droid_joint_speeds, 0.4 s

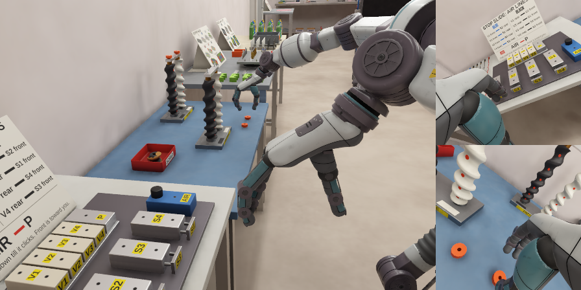R joints 75 86 -76 49 141 -40 -55, 528 -978 75, 0 0 -100, 99 -12 0, 52, tips 22 21 154, 33 94 155, 9 94 154. L joints 80 87 -42 140 66 -75 54, 543 345 329, 0 0 -100, -100 0 0, 119, tips 22 14 152, 30 -130 154, 6 -130 154. Torso joints 421. Base. Camera 650 850 664, 2 -92 -40, -100 0 -4

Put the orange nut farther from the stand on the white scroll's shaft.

[-0.06, -0.06, 0.01, -0.13, 0.13, -0.04, -0.14, 0.56, 0.000, 0.000, 0.000, 0.000, 0.000, 0.000, 0.000, 0.000, 0.000, 0.00, 0.00, 0.00, 0.00, 0.00, 0.00, 0.00, 0.00, 0.000, 0.000, 0.000, 0.000, 0.000, 0.000, 0.000, 0.000, 0.000, 0.000, 0.000, 0.000, 0.000]
